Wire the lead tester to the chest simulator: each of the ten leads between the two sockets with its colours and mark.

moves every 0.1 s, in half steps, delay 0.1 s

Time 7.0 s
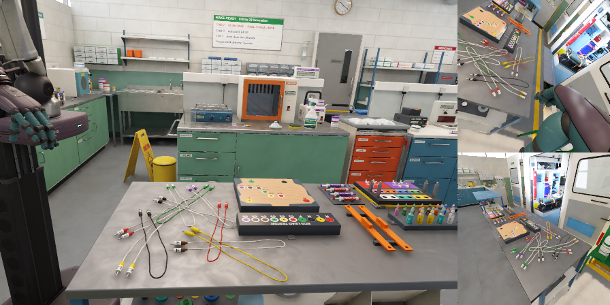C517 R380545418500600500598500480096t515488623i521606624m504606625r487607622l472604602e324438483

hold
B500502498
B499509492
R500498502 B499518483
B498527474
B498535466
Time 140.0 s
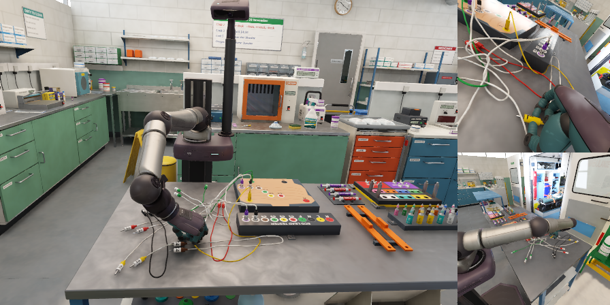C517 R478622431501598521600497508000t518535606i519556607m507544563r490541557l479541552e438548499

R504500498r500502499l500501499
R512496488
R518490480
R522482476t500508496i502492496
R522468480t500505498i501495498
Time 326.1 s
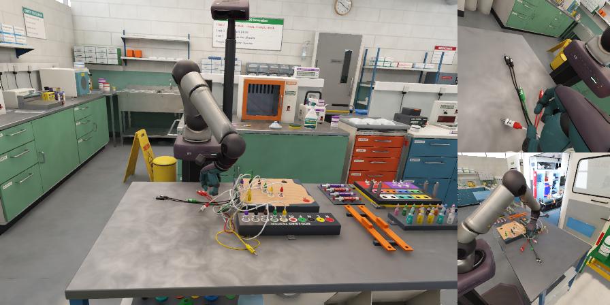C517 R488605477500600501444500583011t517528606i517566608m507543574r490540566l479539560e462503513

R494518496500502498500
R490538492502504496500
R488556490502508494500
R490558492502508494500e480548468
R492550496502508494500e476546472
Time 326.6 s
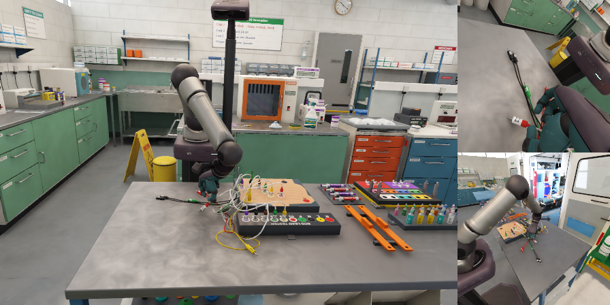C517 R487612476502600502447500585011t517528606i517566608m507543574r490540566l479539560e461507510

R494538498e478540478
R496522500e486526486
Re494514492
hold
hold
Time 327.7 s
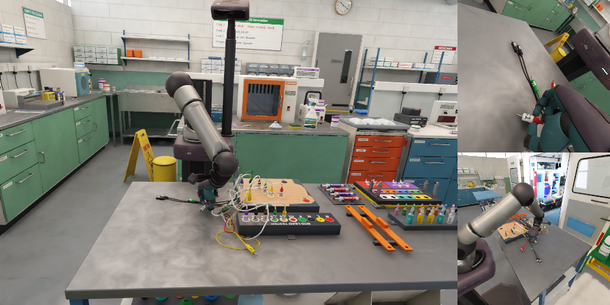C517 R486619475504600502449500586002t517534606i518559608m507543574r490540566l479539560e457514506

Rt500503500i501495500
Rt500500499i500498499
Rt501503497i501496497m500500498r500500498l500501498
Rt501506496i501494495m500500497r500500497l501500497
Rt501508496i501494496m500500497l501500497
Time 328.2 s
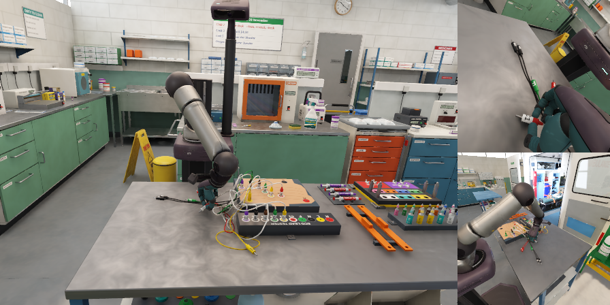C517 R486619475504600502449500586001t518534606i519556607m507543573r490540565l479539559e457514506

Rt500508497i501492497m500500497r500500497l501501497
Rm500500497r500500497l501500497
Ri502492496m500500497l500500498
Rt501510496i502491495m500500497r500500497l500500498
Rm500500497l500500498
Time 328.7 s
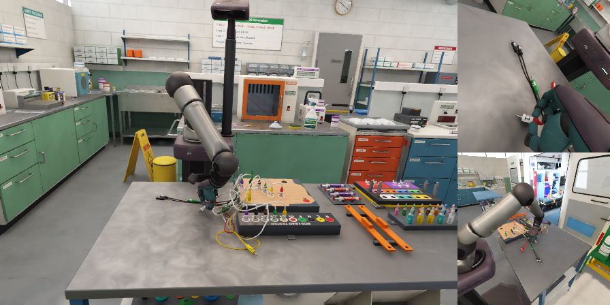C517 R486619475504600502449500586000t518535606i519555608m507543567r490540560l479539554e457514506

Rm500500497r500501497l500501498
Rm500500497l500501498
hold
Rm500501498r499501499l500501499
R498498502t501511494i501489493
R498492502t501515492i502486491r499502499
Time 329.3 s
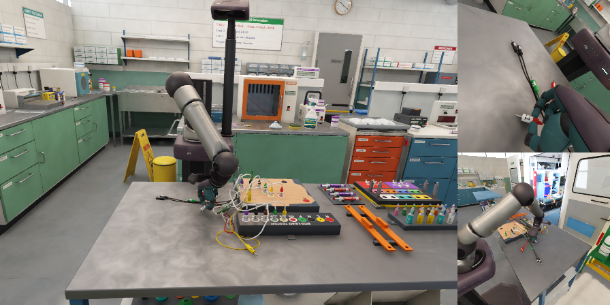C517 R486619475504600503449500586000t518535606i519555608m507544563r490541557l478541551e457514506

R498480502t501514493i500487492m500501500
R502460500t503509495i497492495l500501499
R510440498498494500500t503507496i499493496r500501499
R534422490496476506500
R558414481492456510500
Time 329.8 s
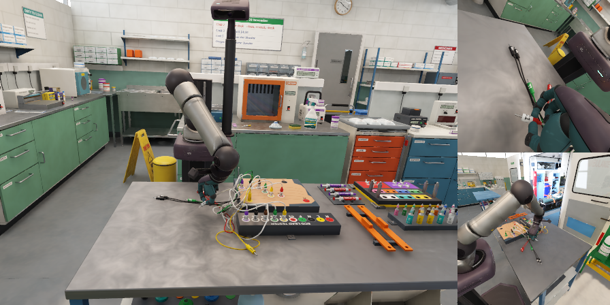C517 R487613475504600502449500586000t518535606i520555608m507545563r490543556l478542551e457510508

R578426475488440514500t501508496i502492495
R584444473486432514500t501510495i502491494
R584462473484428514500t501511495i502490494
R580474475482428512500t501512494i502488493
R574482477478428510500t501513493i502488492
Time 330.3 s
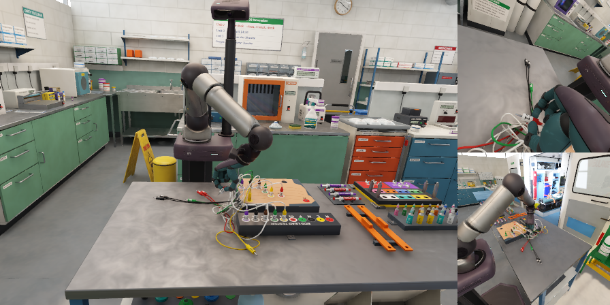C517 R503598469496600494417500556000t518535606i519555608m507545563r490543555l478542550e471505512

R570486477478426508500t502514493i503487492
R568488479478426504500t502515491i503486490
R566490479478426502500t502516491i502485490
R564492479476428500500
R562492479476426496500
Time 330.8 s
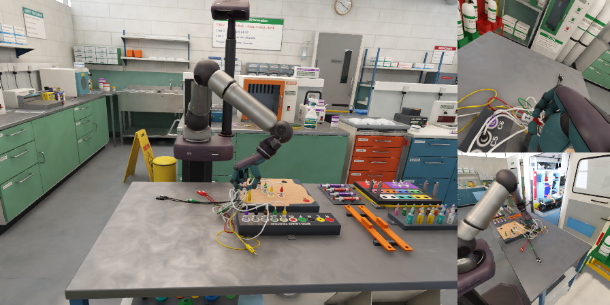C517 R519595464500597476400500501000t518535606i519555608m507545563r490543555l478542550e481501516

R562494479478426494500
R562494479480426492500
R562496477480428490500
R562496475482428486500
R566498471484428484500
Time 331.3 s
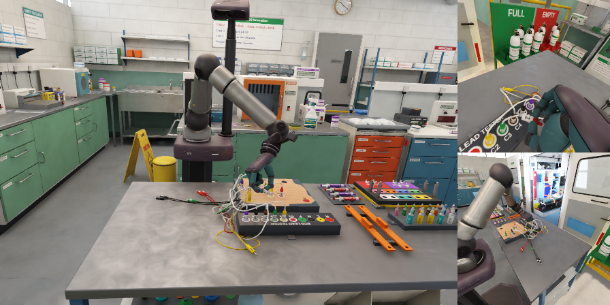C517 R537594457524591466419500442000t518535606i519555608m507545563r490543555l478542550e479496521

R572500469484426482500
R578500465486428482500
R582502463488430480500
R584502461492440482500
R582504463494452484500
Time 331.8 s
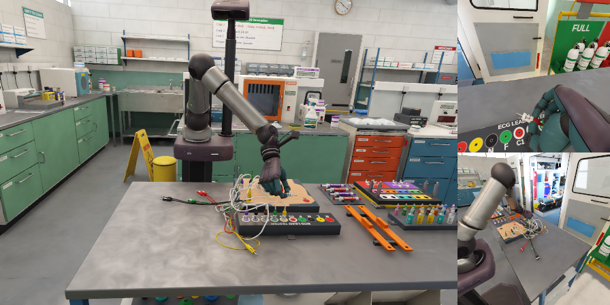C517 R556594451552583478462500408000t518535606i519555608m507545563r490543555l478542550e474499517

R570504469496470490500
R552504477498484496500
R524500488502490508500t501513493i503486491
R498496496504492520500t501509496i502491494m500500499
R484490500506490536500t501507497i502492495
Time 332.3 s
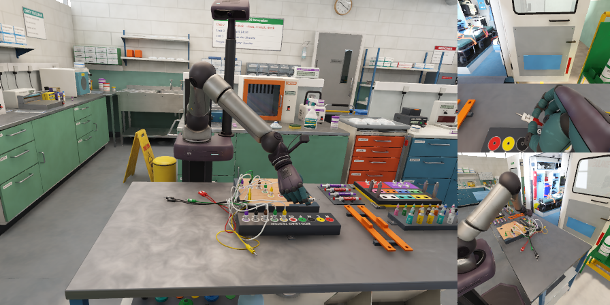C517 R568595446558581488481500402000t518535606i519555608m507545563r490543555l478542550e477504513

R480490504507486548500
R482494506509482560500
R484496508509480566500t501509495i501491494m500500501
R486498510507480568500i501490494
R486498510505480570500t501510495
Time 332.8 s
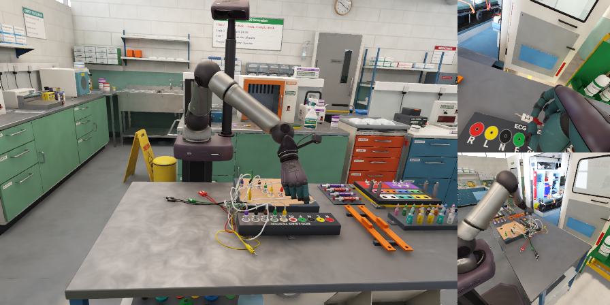C517 R564594447520598497493499400000t518535606i519555608m507545562r490543555l478542550e484504514

R486498508501480570500t501511495i502489493
R488502508499480570500t501513494i502488492
R488504508497480568500t501514493i502486491
R488508508495480568500t502515492i503486490
R486510508493482566500t501513493i502486491
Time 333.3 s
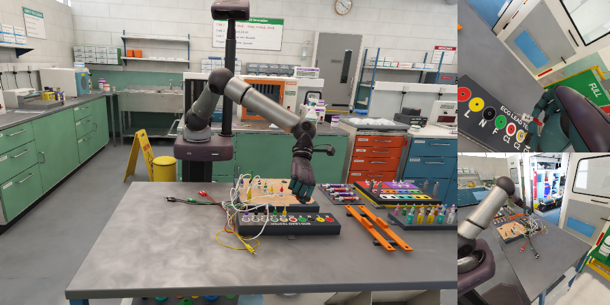C517 R559595448468595496510499400000t518535607i519555608m507545563r490543555l478542550e498511515

R486514510491482562500t502514492i503485490
R488518510491484556500t501513493i502487491
R490520508491488546500t501509496i501490494m500500499
R494520506490490536500t501507497i502492495
R496518504492492526500
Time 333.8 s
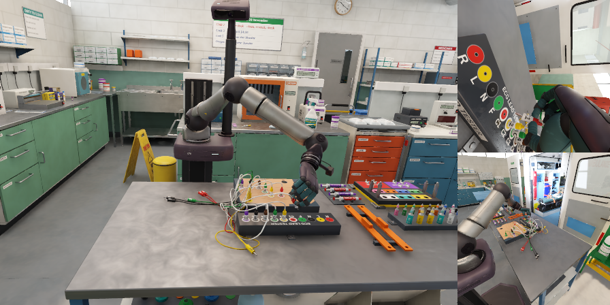C517 R555598449432571483522499403000t518535607i518555608m507545562r490543555l478542550e511518518

R498510504496496516500i502492495
hold
hold
hold
hold
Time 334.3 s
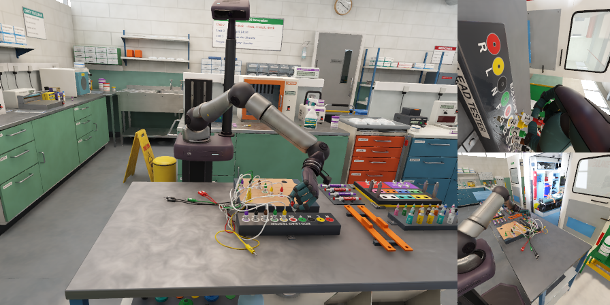C517 R555600449426564480525498403000t518535607i520555608m507545562r490543555l478542550e514520519

hold
hold
hold
hold
R498504500496500512500
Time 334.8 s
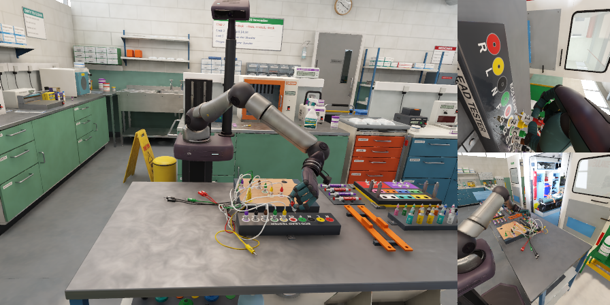C517 R555600449426564480525498403000t518535607i520555608m507545562r490543555l478542550e514520519

R498510496492500524500
R500516496490500530500
R498514496490500528500
R498512498494500518500
R498510500
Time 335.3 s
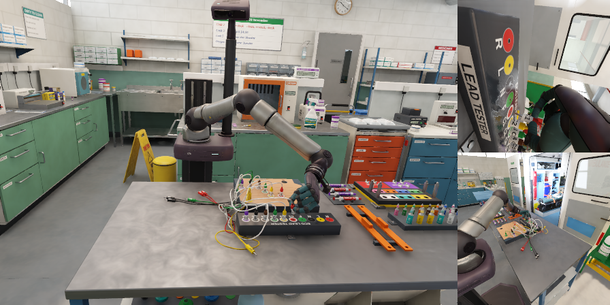C517 R555601448417551477525497403000t518535607i520555608m507545562r490543555l478542550e520527520

R498508502
R498508502
R498506502
R498506502
hold
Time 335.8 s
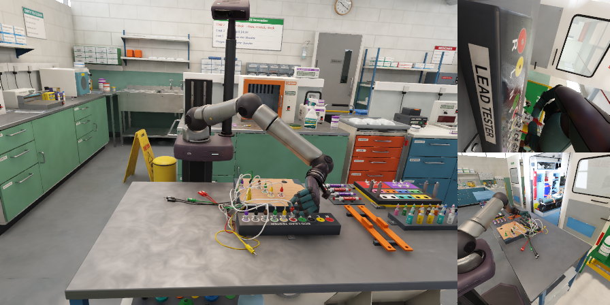C517 R555604448415547476525497403000t518535607i520555608m507545562r490543555l478542550e521531520

hold
hold
R504502504t502510494i501489493m500500501r500500501l501500501
R508502506t502514492i502486491
R508504506t503517490i502484488
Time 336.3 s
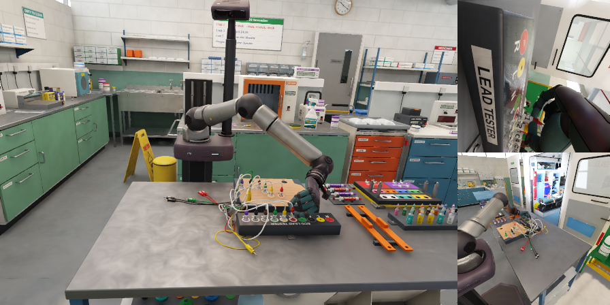C517 R555604448415548476525497403000t518535607i521555609m507545562r490543556l478542551e522531520

R506506508t503519488i501481485
R502508506t504521486i504480484r500500499
R500510504t504523484i505478482
R498514504500500496500t505524483
R498516506502500494500t505524484i506477481
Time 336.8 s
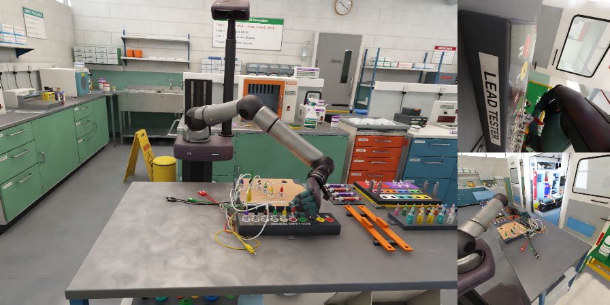C517 R556605448415548476525497403000t517536606i519555609m507545563r490543556l478542551e523532520

R498516506502500490500
R498520506504500490500
R498524504
R498526504
R498524506502498498500
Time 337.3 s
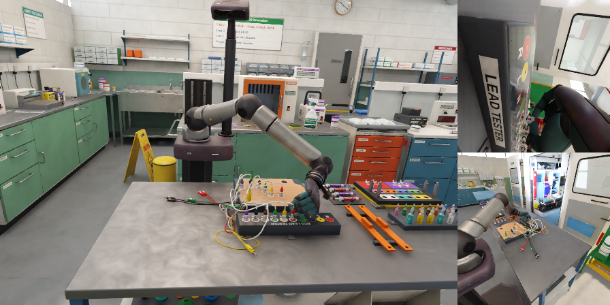C517 R556608449418553477525496403000t515536606i518556609m507545563r490543556l478542551e521532519

R498518504
hold
hold
R498508502t505520487i505480485m500500499l500500499
R500502500t504516490i504484488r500501499
R500496500t504512494i503487492
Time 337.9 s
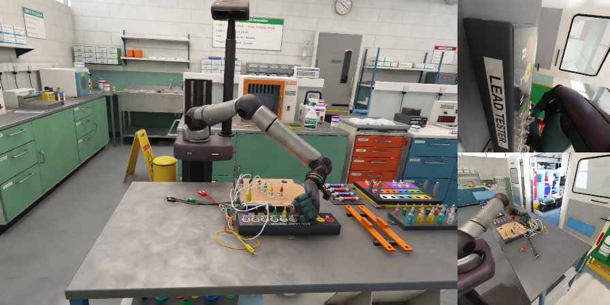C517 R556608448419553477525496403000t515536606i518556609m507545562r490543556l478542551e521532519

R498492500t503509496i502491494
Rt503507496i502492495
Rt502506497i501494496
Rt501505497
R498496502t501505498i501495497m500500501l500500501
Ri501496498r500499501
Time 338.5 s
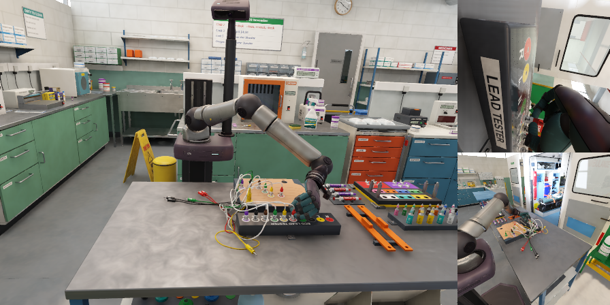C517 R556607448419553477526497403001t517534606i519555609m507545563r490543555l478542551e521531519

Rt501503498i501497498
R500494502t500501499i500499499r499500500
R504488504t500499500i500501500m500500499r500501499l500500499
R516470506t499497500i499503500
R524452512t499495500i499505500
R516434518502494496500t500493502i499510499m500499505r500498503l500500501
R498426522502486492500t500496500i499508499m500498507r500496505l501499504
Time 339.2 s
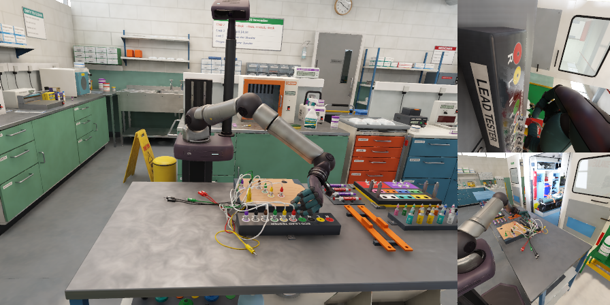C517 R559601449419553477526497403007t517530606i518559609m507545562r490544555l477542550e521528521

R474436524504478488500m500498508r500499505l501497507
R456454527504476486500t501501499i500501500m499500507r500499503l502497505
R446470529506474486500m499500505r500500502l501499504
R440480529508472484500r500500502l501499503
R436484531510466482500m500500502r500500502l500500502
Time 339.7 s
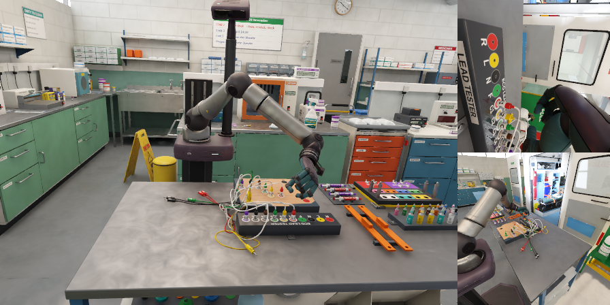C517 R554591453428560466540497408011t517528606i518566608m506543572r490541561l479539557e509510522

R432488533510462480500r500500502l500500502
R426490535514458480500r500500502
R424492535516454480500r500500502
R424492533520452480500r500500502
R428494531520452480500
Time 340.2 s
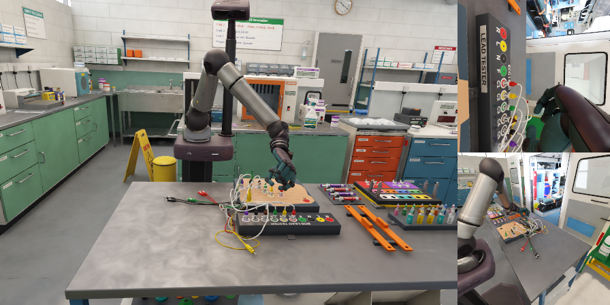C517 R540589459450573453565496424011t518528606i518566608m506543574r490541564l479539559e485490529

R432496529522454482500
R436498529522454484500
R438498527524452486500
R438498525526452486500
R438498523526452488500
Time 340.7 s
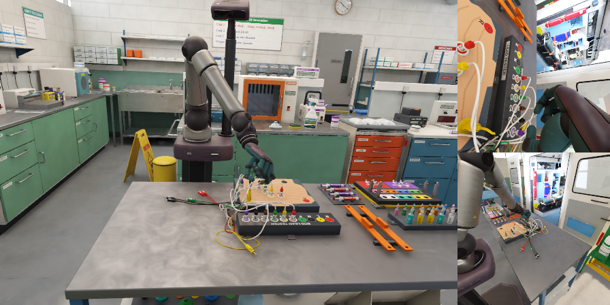C517 R526588465478585453588497452011t518528606i518566608m506543574r490541566l479539560e464480540

R440498523526454490500
R442498521526454492500
R444498519528452494500
R440500519528450496500
R440500521530448498500
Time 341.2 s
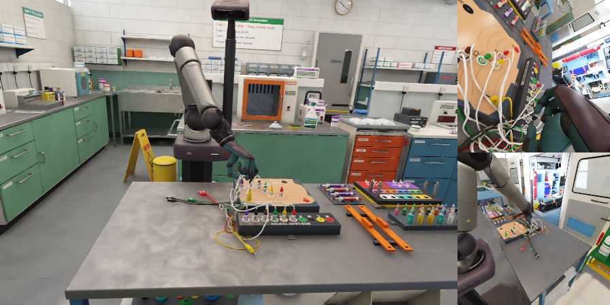C517 R514588470499594467599497487011t518528606i518566608m506543574r490541566l479539560e452480543

R436502523532444500500
R434504523534442504500
R430506523536438508500
R428508525536436512500e499546432
R428510527536434516500
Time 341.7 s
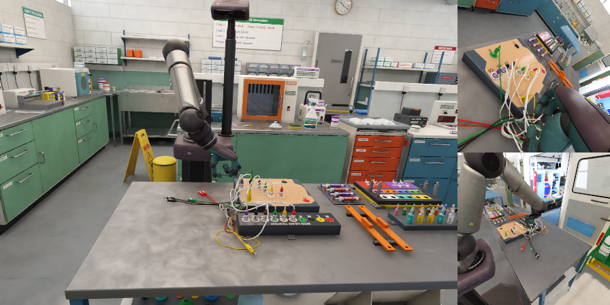C517 R500589475506600492596496529011t518528606i518566608m506543574r490541566l479539560e448486535

R428512529534434520500
R426516529532432524500
R426520531528432526500
R424528533526432528500
R422536537524432530500
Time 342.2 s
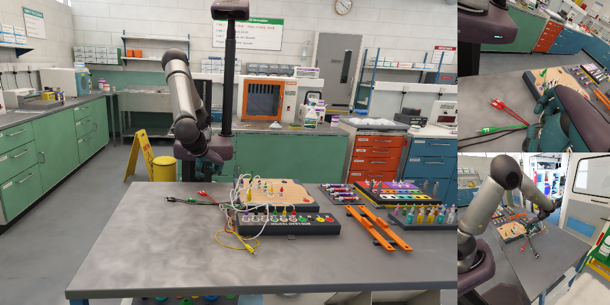C517 R483592482488598517569496572011t518528606i518566608m506543574r490541566l479539560e450495522

R418548539520434532500
R419560541516436534500
R428572539510446530500
R442576531506456524500
R462570520504472514500
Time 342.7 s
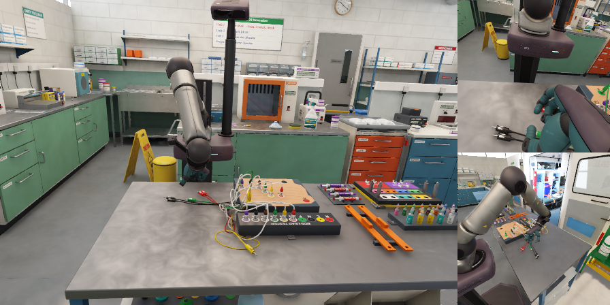C517 R463603491456588517529496596011t518528606i518566608m506543574r490541566l479539560e456501515

R478556512
R490536508500494502500
R496516504
R498504502
hold
